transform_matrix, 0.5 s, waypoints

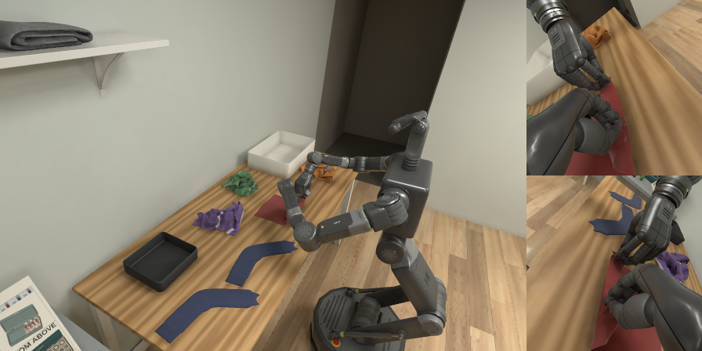R 464 -108 97, -6 2 -100, 18 98 1, 0, tips 14 51 120, 23 55 125, 3 57 125, -12 51 122, -27 53 110. L 465 23 94, -6 -4 -100, -9 100 -3, 0, tips 15 -49 121, 22 -58 126, 3 -57 125, -12 -51 122, -27 -53 109. Base. Camera 20 1278 1052, 39 -77 -50, -88 -48 5
right matrix: -0.982 0.178 -0.060 0.464 0.177 0.984 0.023 -0.108 0.063 0.012 -0.998 0.097; gripper: 0.000; thumb: 0.014 0.051 0.120; index: 0.023 0.055 0.125; middle: 0.003 0.057 0.125; ring: -0.012 0.051 0.122; little: -0.027 0.053 0.110
left matrix: -0.993 -0.094 -0.065 0.465 -0.092 0.995 -0.035 0.023 0.068 -0.029 -0.997 0.094; gripper: 0.000; thumb: 0.015 -0.049 0.121; index: 0.022 -0.058 0.126; middle: 0.003 -0.057 0.125; ring: -0.012 -0.051 0.122; little: -0.027 -0.053 0.109
base: 0.000 0.000 0.000

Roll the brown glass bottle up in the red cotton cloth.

right matrix: -0.977 0.183 -0.109 0.496 0.181 0.983 0.025 -0.109 0.111 0.004 -0.994 0.087; thumb: 0.021 0.078 0.102; index: 0.019 0.033 0.114; middle: 0.004 0.046 0.119; ring: -0.012 0.052 0.121
left matrix: -0.989 -0.096 -0.111 0.494 -0.093 0.995 -0.035 0.022 0.114 -0.025 -0.993 0.084; thumb: 0.021 -0.079 0.101; index: 0.019 -0.033 0.114; middle: 0.004 -0.045 0.119; little: -0.028 -0.054 0.109
